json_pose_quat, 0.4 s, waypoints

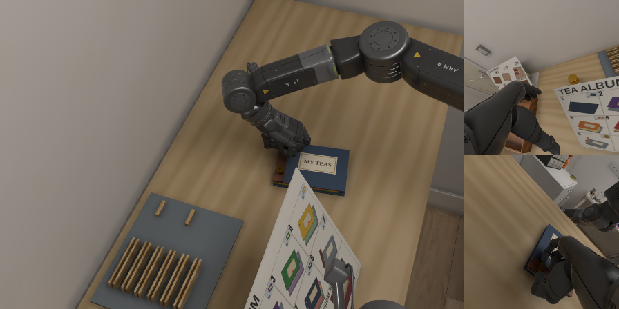R 438 -477 19, 0 0 -100, -96 27 0, 12, tips 18 28 106, 19 65 108, 6 43 67, -10 42 58, -22 41 53. L 588 171 318, 0 0 -100, -100 0 0, 96, tips 15 12 123, 21 -106 124, 4 -106 125, -13 -107 122, -28 -104 102. Base. Camera 649 405 1116, -6 -63 -78, -99 13 -2
{"right": {"position": [0.438, -0.477, 0.019], "rotation": [0.001, -0.604, 0.797, -0.002], "gripper": 0.012, "thumb": [0.018, 0.028, 0.106], "index": [0.019, 0.065, 0.108], "middle": [0.006, 0.043, 0.067], "ring": [-0.010, 0.042, 0.058], "little": [-0.022, 0.041, 0.053]}, "left": {"position": [0.588, 0.171, 0.318], "rotation": [0.002, 0.707, -0.707, -0.001], "gripper": 0.096, "thumb": [0.015, 0.012, 0.123], "index": [0.021, -0.106, 0.124], "middle": [0.004, -0.106, 0.125], "ring": [-0.013, -0.107, 0.122], "little": [-0.028, -0.104, 0.102]}, "base": [0.000, 0.000, 0.000]}

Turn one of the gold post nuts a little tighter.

{"right": {"position": [0.440, -0.469, 0.032], "rotation": [-0.002, -0.607, 0.795, -0.003], "gripper": 0.011, "index": [0.018, 0.065, 0.108], "middle": [0.006, 0.044, 0.074], "ring": [-0.010, 0.041, 0.064], "little": [-0.022, 0.040, 0.058]}, "left": {"rotation": [0.001, 0.707, -0.707, -0.001]}}
